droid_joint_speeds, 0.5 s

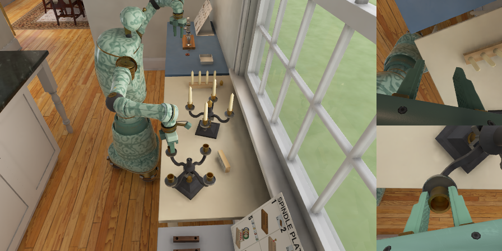R joints 89 97 -70 71 -134 120 -80, 328 -712 176, 3 -3 -100, 23 -97 4, 28. L joints 146 48 -105 110 -97 122 -106, 408 216 337, 0 0 -100, 82 -58 0, 44. Torso joints 268. Base. Camera 346 -1482 1023, 6 73 -68, 100 -8 0

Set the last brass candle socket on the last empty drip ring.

[0.00, 0.00, 0.00, -0.01, 0.00, 0.01, 0.00, 0.60, 0.00, 0.00, 0.00, 0.00, 0.00, 0.00, 0.00, 0.60, 0.000, 0.000, 0.000, 0.000]
